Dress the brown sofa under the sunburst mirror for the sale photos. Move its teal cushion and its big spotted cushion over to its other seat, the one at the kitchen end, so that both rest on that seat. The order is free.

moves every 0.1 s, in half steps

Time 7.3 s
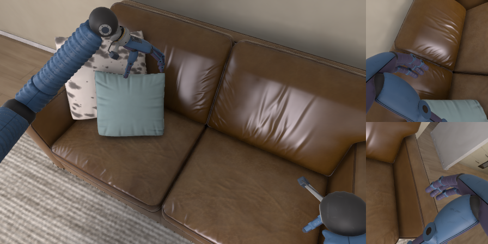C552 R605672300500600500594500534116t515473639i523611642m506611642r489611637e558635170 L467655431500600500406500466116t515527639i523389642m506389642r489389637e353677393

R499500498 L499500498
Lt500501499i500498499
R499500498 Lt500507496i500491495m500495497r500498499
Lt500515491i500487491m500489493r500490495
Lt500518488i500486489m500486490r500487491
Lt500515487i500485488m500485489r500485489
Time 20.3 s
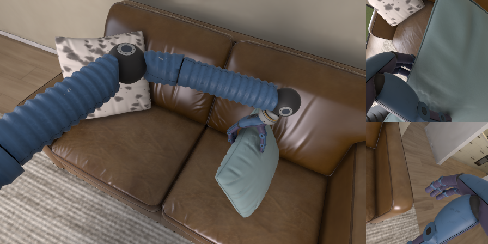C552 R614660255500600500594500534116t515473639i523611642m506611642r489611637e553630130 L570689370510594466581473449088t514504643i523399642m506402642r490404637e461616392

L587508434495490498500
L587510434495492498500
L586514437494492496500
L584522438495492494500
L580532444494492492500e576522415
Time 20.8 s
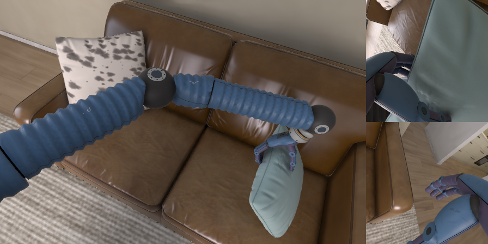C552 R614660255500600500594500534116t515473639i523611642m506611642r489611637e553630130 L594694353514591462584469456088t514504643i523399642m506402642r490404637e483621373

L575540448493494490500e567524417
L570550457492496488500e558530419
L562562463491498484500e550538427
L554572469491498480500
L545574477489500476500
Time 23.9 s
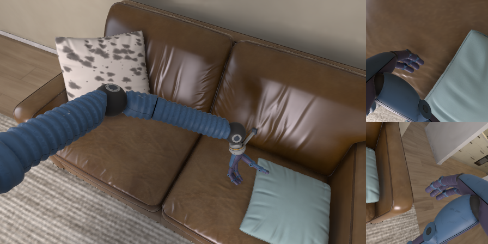C552 R614660255500600500594500534116t515473639i523611642m506611642r489611637e553630130 L580738364564545437542412480116t515543629i523373633m506374632r489373628e438657396

L404454583506508504500e419454550
L407448584508510503500e425452543
L408448582509512505500
L408446582511512504500
L408448582511512506500
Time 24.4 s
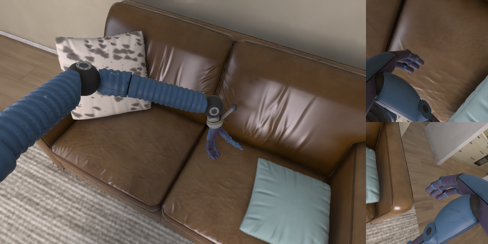C552 R613660255500600500594500534116t515473639i523611642m506611642r489611637e553630130 L554725386557552436543415470116t515543629i523373633m506374632r489373628e415645408

L408448583510512507500
L409448581509512505500e430452521
L408446582511512504500e431450518
L408446582511512504500e431456514
L408446582509512505500e434460510
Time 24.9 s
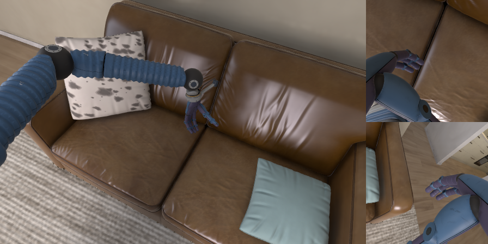C552 R613659255500600500594500534116t515473639i523611642m506611642r489611637e553630130 L529711409548560436543420457116t515543629i523373633m506374632r489373628e395633414

L408450582510512507500
L409448581511510506500
L409446581511510504500
L408446582511512504500
L408448582511512504500
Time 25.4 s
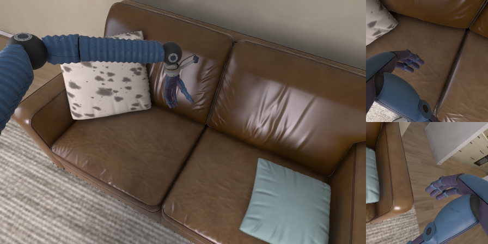C552 R613660255500600500594500534116t515473639i523611642m506611642r489611637e553630130 L504697431539568438541427446116t515543629i523373633m506374632r489373628e376624414

L409448581509510505500
L409448579510510507500
L409446579511512506500
L407446580511512504500
L408446582511510504500
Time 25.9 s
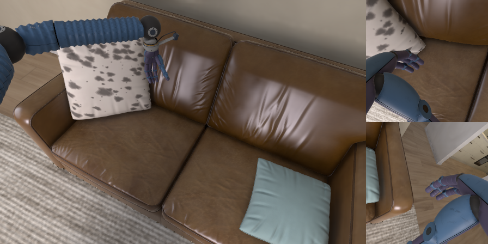C552 R614660255500600500594500534116t515473639i523611642m506611642r489611637e553630130 L480684453529575441538434435116t515543629i523373633m506374632r489373628e362617413

L409448581511510504500
L409448579511512506500
L409448579511512506500
L407448580511510504500
L408452582511510504500
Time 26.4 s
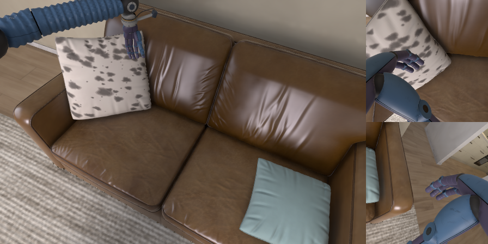C552 R614660255500600500594500534116t515473639i523611642m506611642r489611637e553630130 L455670475521581446534442426116t515543629i523373633m506374632r489373628e352613411

L404456583510510507500
L404466583510510507500
L404474583511510504500
L403484586511510504500
L401492587511510504500
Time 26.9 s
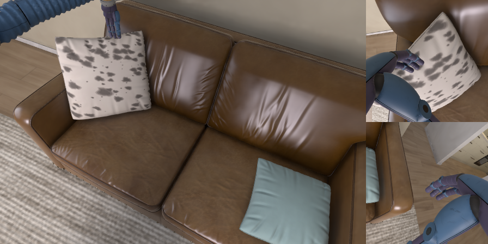C552 R613660255500600500594500534116t515473639i523611642m506611642r489611637e553630130 L429662499512586451529450419116t515543629i523373633m506374632r489373628e349611410

L401504587509508505500
L403514586508508503500
L411522580508506503500
L423524568508506503500
L444522550
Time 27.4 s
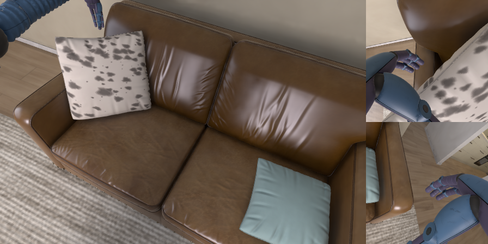C552 R613660255500600500594500534116t515473639i523611642m506611642r489611637e553630130 L405666521507589455524455414116t515543629i523373633m506374632r489373628e354613411

L462516533505502502500e533506509
L482510515e524500509
hold
L499500498
hold
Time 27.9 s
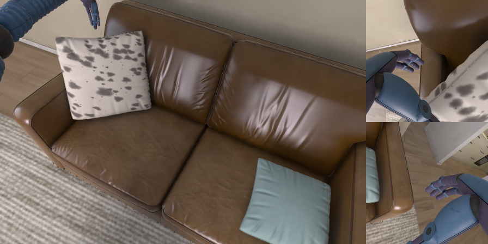C552 R614660255500600500594500534116t515473639i523611642m506611642r489611637e553630129 L399668526506590457524457413116t515543629i523373633m506374632r489373628e357613412

hold
hold
hold
L500500496
hold
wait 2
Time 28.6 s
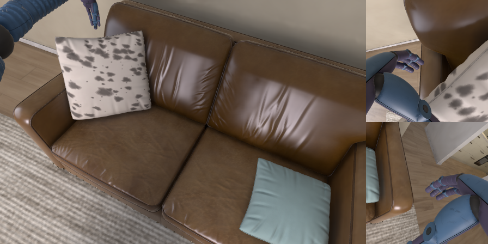C552 R614660255500600500594500534116t515473639i523611642m506611642r489611637e553630130 L399668526506590457524457413116t515543629i523373633m506374632r489373628e357613412

L500516491
L503536483498498501500
L503552479
L506560475497496499500
L505562472497496499500
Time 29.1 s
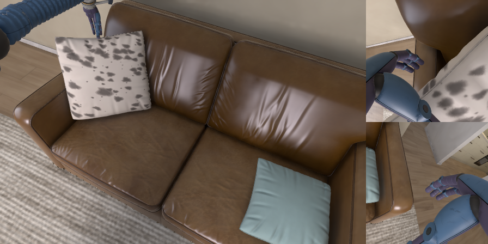C552 R613660255500600500594500534116t515473639i523611642m506611642r489611637e553630130 L401680522506589456526456414116t515543629i523373633m506374632r489373628e354614411

L504558470497498499500
L504552470497498499500
L506548469497498499500
L506546469497500499500
L503544468497500499500
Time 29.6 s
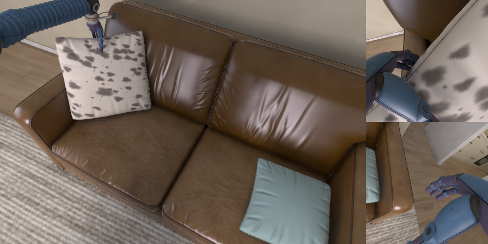C552 R614660255500600500594500534116t515473639i523611642m506611642r489611637e553630130 L402694514507588453526453416116t515543629i523373633m506374632r489373628e349613410

L503540472
L503532477499500498500
L502520486
hold
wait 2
L498500496t500497503i500504503m500503503r500503503
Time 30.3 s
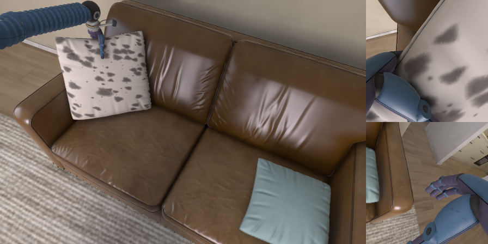C552 R614660255500600500594500534116t515473639i523611642m506611642r489611637e553630130 L403700510508588453526453416116t515542629i523374633m506374632r489373628e347613409

Lt500495504i500506504m500505504r500505504
Lt500495503i500506504m500505504r500505504
Lt500496502i500506504m500506504r500506504
Lt500498501i500505503m500506503r500506503
Li500506503m500506503r500506503
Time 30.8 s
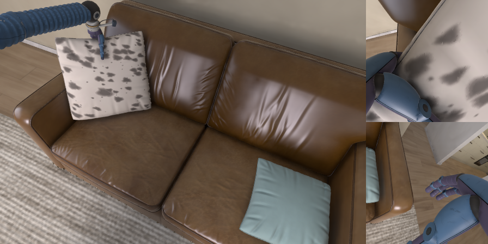C552 R614660255500600500594500534116t515473639i523611642m506611642r489611637e553630130 L403700510507588453526453416116t515536634i523381638m506381638r490381634e347613409

Lt500499500i500507503m500506503r500506503
Lt500497501i500506503m500506503r500505503
Lt500496502i500506502m500506502r500505502
Lt500495503i500506501m500506501r500506501
Lt500495503i500505501m500506501r500506501
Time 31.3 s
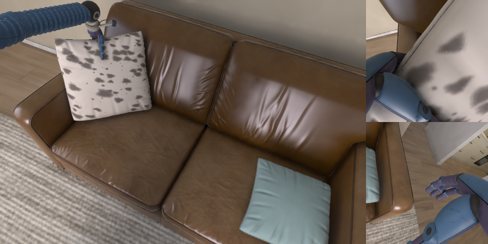C552 R613660255500600500594500534116t515473639i523611642m506611642r489611637e553630130 L402700510507588453526453416116t515532636i522389641m506388641r489388637e346613409

Lt500495503i501503501
Lt500499500r500506501
Lr500501500
Lm501500500
Lt500505497r500499500
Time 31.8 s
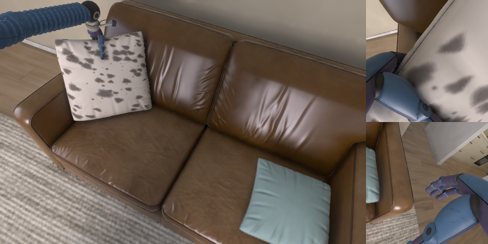C552 R614660255500600500594500534116t515473639i523611642m506611642r489611637e553630130 L402700510507588453526453416116t515535634i523388641m506387641r489388637e346613409

Li501500500
Lt500494504i500507502m500504501r500501500
Lt500481509i499514503m500508501r500504501
Lt500474511i499519503m500511501r500505501
Lt500470508i499525502m500517501
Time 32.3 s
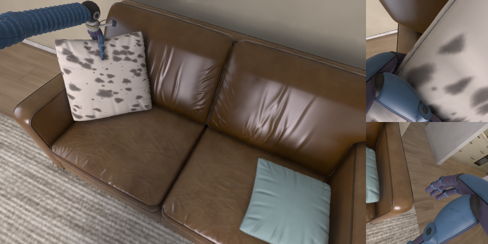C552 R614660255500600500594500534116t515473639i523611642m506611642r489611637e553630130 L403700510507588453526453416116t515528638i523390642m506389642r489389637e346613409

L502500495497500499500t500473507r501505501
Lt500475505i499524501m500516500r501505501
Lt501469507i499528500m500521500
hold
L501500497i499528501r500505501
Lt501468507m500519500
Lm500519500
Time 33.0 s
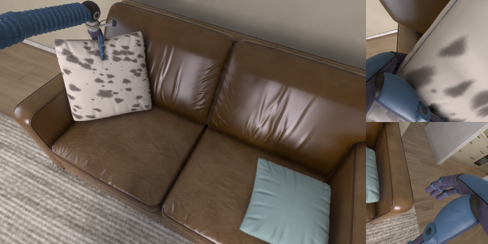C552 R614660255500600500594500534116t515473639i523611642m506611642r489611637e553630130 L403700511507588453526453416115t515524640i522395642m506394642r489393638e347613409

Lr500504500
hold
hold
Lr500504500
hold
Lr500505500
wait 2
L502486495
L503472492
L502454490
L499438492i499526500
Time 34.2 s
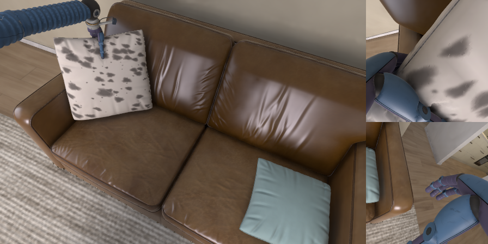C552 R614660255500600500594500534116t515473639i523611642m506611642r489611637e553630129 L403695510507588453526453416114t515524640i523396642m506394642r489394637e345611408

L499420492
L502416490
L500422491r500505501
L501436493m500518500e502506504
L499452494
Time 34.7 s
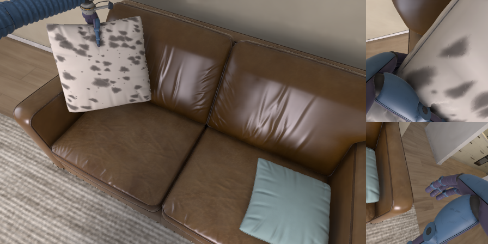C552 R614660255500600500594500534116t515473639i523611642m506611642r489611637e553630129 L404676508507588453526453416114t515525640i523396642m506395642r489394638e340609406

L500466496
L498480496
hold
hold
hold
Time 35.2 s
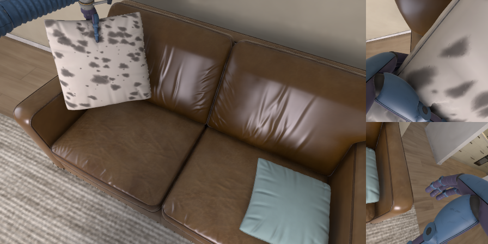C552 R614660255500600500594500534116t515473639i523611642m506611642r489611637e553630130 L404672507507588453526453416114t515525640i523396642m506395642r489395638e339609406

L516494482502504499500
L533492465506506499500
L551488444509510500500
L566486428513514499500
L579486418513516499500
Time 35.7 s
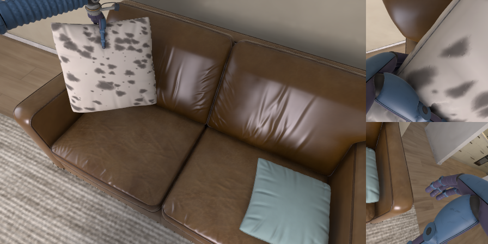C552 R614660255500600500594500534116t515473639i523611642m506611642r489611637e553630129 L416670495503592461519461410114t515525640i523396642m506395642r489395638e333606404

L578486416513516499500
L580488415514516498500
R499500498 L579488413516516497500e495504498
L579488413516514497500
L579488413516514497500
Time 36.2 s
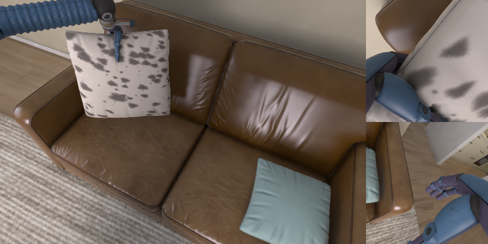C552 R614659255500600500594500534116t515473639i523611642m506611642r489611637e553630130 L437668474500597477505477403114t515525639i523397642m506395642r489395638e329605402

L579492413516514497500
L582492414515514495500
L580494415515512495500
L579496413518512496500
L579498413519510494500
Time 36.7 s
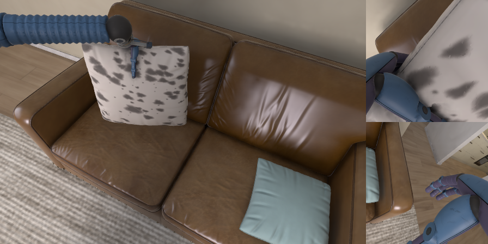C552 R614660255500600500594500534116t515473639i523611642m506611642r489611637e553630130 L459668452501600494493494400114t515525639i523397642m506396642r489395638e334606404

L579498413519510494500
L577500414519510494500
L578502412521510493500
L579504413522508490500
L577506414522508490500
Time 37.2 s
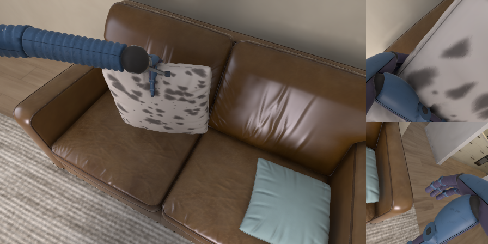C552 R614660255500600500594500534116t515473639i523611642m506611642r489611637e553630130 L481669431508599513485514402114t514526639i523398642m506396642r489395638e347611409

L577508414522506490500
L577508412524506489500
L577512412523506487500e596536518
L576516415525504487500
L578514416526504486500
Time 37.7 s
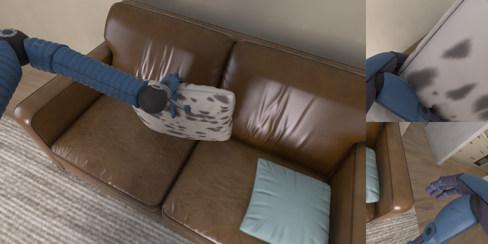C552 R614660255500600500594500534116t515473639i523611642m506611642r489611637e553630130 L502672410519592533483537408114t514526639i523398642m506397642r489396638e369621414

L577520414526504484500
L576522415526504484500
L576522415526502484500
L576522415526502484500e622554484
L576524415527504483500e622552478
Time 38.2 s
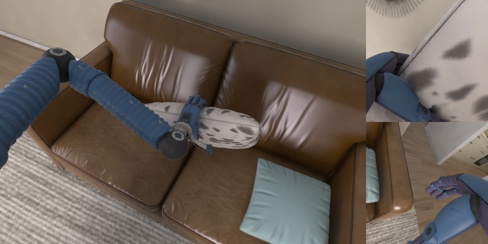C552 R614660255500600500594500534116t515473639i523611642m506611642r489611637e553630130 L523678389532579552487558420114t513527639i523399642m506397642r489396638e399636413

L573528419527502483500e618552470
L568538423527502483500e613554464
L558540434525502482500e595548463
L545544444521500484500r500503500e570564461
L539546450520500486500e546600451
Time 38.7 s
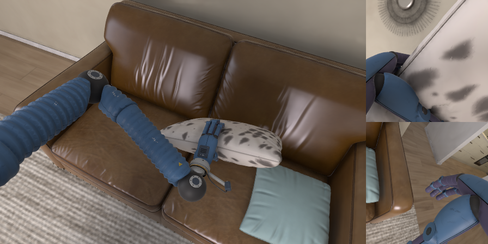C552 R614660255500600500594500534116t515473639i523611642m506611642r489611637e553630130 L540687372542562566496574433114t513527638i523399643m506398642r489397638e424652404

L537558450522498486500e531624438
L535572451523498483500r500503500e528624430
L531576453523498483500e526608431
L525582458523496483500e524594432
L519586465520496482500e518584434
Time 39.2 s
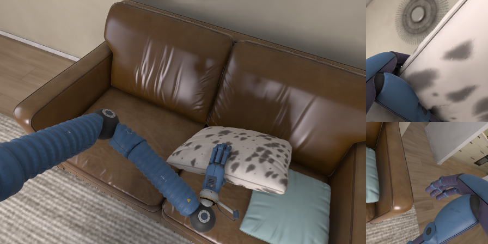C552 R614660255500600500594500534116t515473639i523611642m506611642r489611637e553630130 L549707361546544577507585447114t512528638i523400643m506398642r489397638e431682386

L515586469520496482500r500504500e508584430
L512588473519496485500e498588424
L511582475518496485500e494584424
L506568480515498489500e492568433
L504550485512500492500e493550451
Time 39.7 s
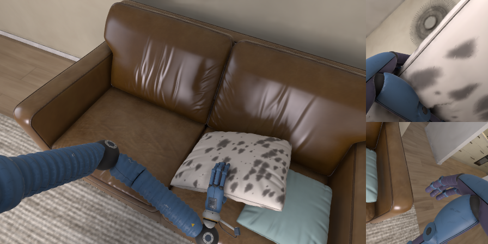C552 R614660254500600500594500534116t515473639i523611642m506611642r489611637e553630130 L551726355546527584519590461114t514527639i522399643m505398642r489397638e430704367

L503526492506502495500r501504500e497522475
R498502501
Lr500505500
hold
hold
L502508504t501473508i500516499m501509499r500501500
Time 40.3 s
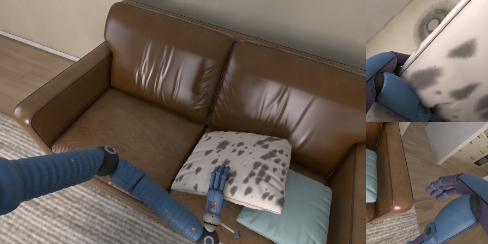C552 R614660254500600500594500534116t515473639i523611642m506611642r489611637e553630130 L552728354546524585521590463113t514527639i522399642m505398642r489397637e430708363

L501514502t501496501i501493495m501490494r500485494e491508495
L498518501t501517489i501478490m501474487r501477490e486516489
L498520501t501523484i500476488r500475487e486516489
L498518501t501520483i500476486m500483491e488514488
L497518499t501512487i500486491m500490494r500490493e491514484
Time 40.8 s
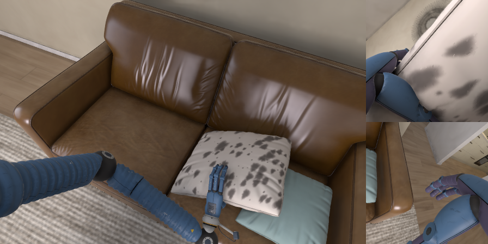C552 R614660254500600500594500534116t515473639i523611642m506611642r489611637e553630130 L552733354547525584520590462116t515549623i522370628m506371628r489369624e427712359

L497518499t500506492i501495497e491514484
L497518499e492516482
L497520499i500501501m500499500e492516482
L497520497e492516482
L493520490e488520475
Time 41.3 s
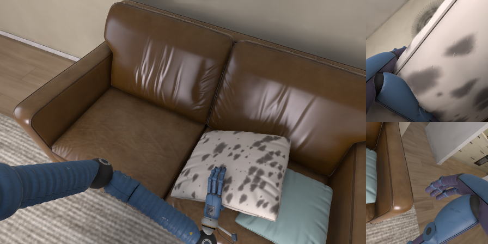C552 R614660254500600500594500534116t515473639i523611642m506611642r489611637e553630130 L551738353548525584520590462116t516550621i523365625m506365625r490364620e424717353

L486520478t498505494e480528465
L476512458e467540447
L466504434e451554426
L460498422t499503497e443560407
L458498418t500501499e440558398
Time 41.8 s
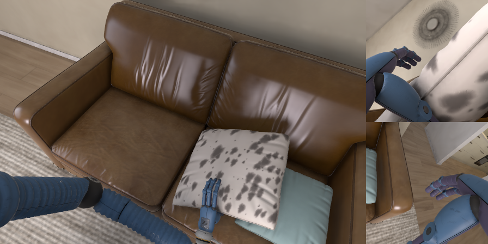C552 R614660254500600500594500534116t515473639i523611642m506611642r489611637e553630130 L545740340547526584520590461116t515550621i523365625m506365625r490364620e413729337

L455492420501502502500t500500499e438548403
L450482424502502505500t501500500e442532436
L444460440501506513500t501500500
L440436459498512521500t500501500
L437420478499516527500
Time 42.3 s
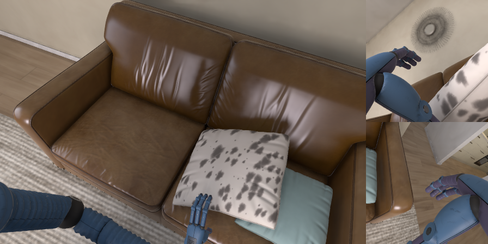C552 R614660254500600500594500534116t515473639i523611642m506611642r489611637e553630130 L531731323549531582509591460116t516549622i523365625m506365625r490364620e396736325

L438414489499518531500e439480559
L442414493499518531500e450478558
L445416494500516529500e458478552
L454432495500514524500e472484539
L466450498499510518500e485488529
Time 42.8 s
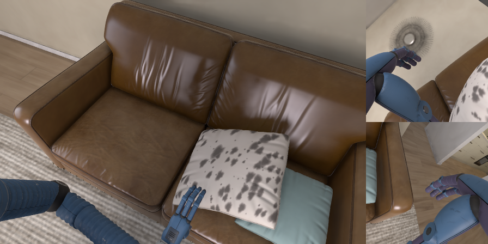C552 R614660254500600500594500534116t515473639i523611642m506611642r489611637e553630130 L517710320550546574478589460116t516549623i523365625m506365625r490364620e382731338

L480472500501506511500e494492516
hold
L497500499
hold
hold
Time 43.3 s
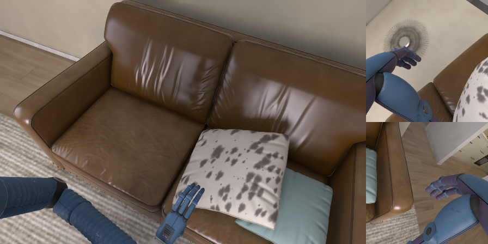C552 R614660255500600500594500534116t515473639i523611642m506611642r489611637e553630130 L514707320550548572472588461116t516549623i523365625m506365625r490364620e380730340

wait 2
L499502503
hold
L497502503
hold
L498502501
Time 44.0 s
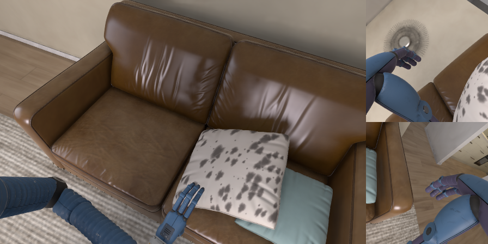C552 R614660254500600500594500534116t515473639i523611642m506611642r489611637e553630130 L514707320550548572473588461116t516549623i523365625m506365625r490364620e380730340

hold
hold
hold
hold
hold
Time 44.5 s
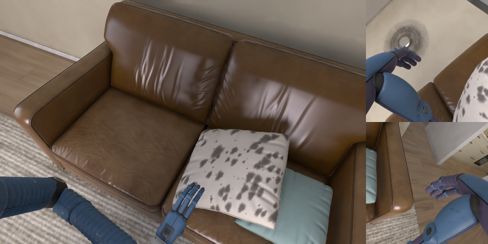C552 R614660254500600500594500534116t515473639i523611642m506611642r489611637e553630130 L514707320550548572473588461116t516549623i523365625m506365625r490364620e380730340

hold
hold
hold
hold
hold
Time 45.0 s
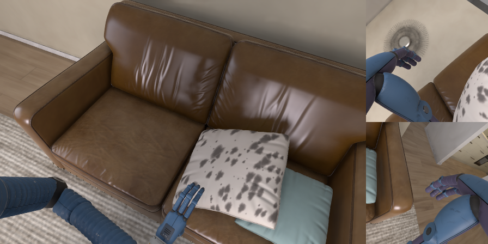C552 R614660254500600500594500534116t515473639i523611642m506611642r489611637e553630130 L514707320550548572473588461116t516549623i523365625m506365625r490364620e380730340

done
